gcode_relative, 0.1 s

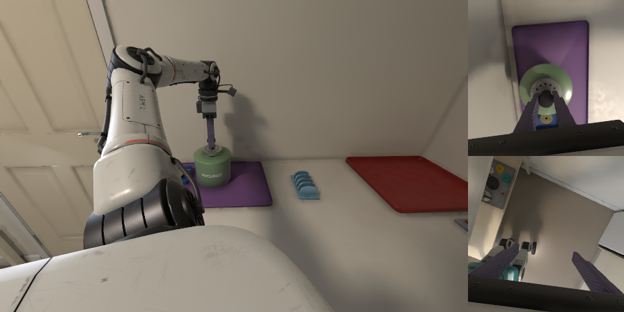R 372 -334 401, 0 0 -100, 0 -100 0, 128. L 204 766 184, 0 0 -100, -18 -98 0, 32. Base. Head 73 30. Camera 96 86 515, 25 83 -50, 96 -28 0

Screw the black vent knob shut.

T2 G91 G1 X0.0 Y0.0 Z0.0 A-0.2 B0.1 C-11.8 S22.3
